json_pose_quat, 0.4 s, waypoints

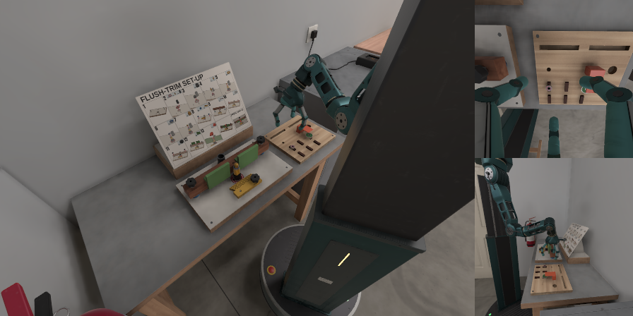R 318 262 121, -4 -5 -100, 51 -86 2, 95, tips 0 -56 153, 48 28 153, -49 28 152. Base. Camera -474 179 709, 63 28 -72, 36 -93 -5
{"arm": {"position": [0.318, 0.262, 0.121], "rotation": [0.018, 0.964, 0.264, -0.026], "gripper": 0.095, "thumb": [0.000, -0.056, 0.153], "index": [0.048, 0.028, 0.153], "middle": [-0.049, 0.028, 0.152]}, "base": [0.000, 0.000, 0.000]}

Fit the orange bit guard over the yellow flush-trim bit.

{"arm": {"position": [0.411, 0.206, 0.070], "rotation": [0.025, 0.964, 0.264, -0.026], "gripper": 0.096, "middle": [-0.048, 0.028, 0.152]}}
